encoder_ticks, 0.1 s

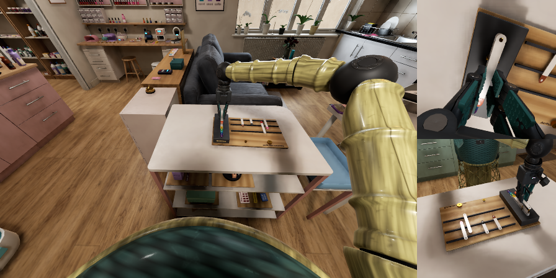R joints 110 8 65 73 -59 -81 -134, 810 119 104, -13 -3 -99, 20 -98 0, 13. Torso joints 466. Camera 129 21 578, 69 18 -70, 26 -97 0
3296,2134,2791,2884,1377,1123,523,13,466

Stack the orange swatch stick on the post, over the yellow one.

3295,2135,2790,2887,1377,1127,525,7,466
